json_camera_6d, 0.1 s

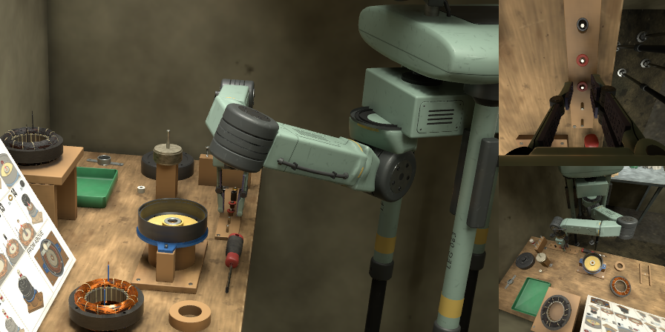R -41 84 1812, -6 93 36, 100 8 -4, 28. Base. Camera 768, 6 -93 -36
{"arm": {"position": [-0.041, 0.084, 1.812], "rotation": [0.064, -0.354, 0.933, 0.996, 0.080, -0.038], "gripper": 0.028}, "base": [0.000, 0.000, 0.000]}

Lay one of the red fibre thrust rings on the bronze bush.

{"arm": {"position": [-0.041, 0.084, 1.812], "rotation": [0.064, -0.354, 0.933, 0.996, 0.080, -0.038], "gripper": 0.012}, "base": [0.000, 0.000, 0.000]}
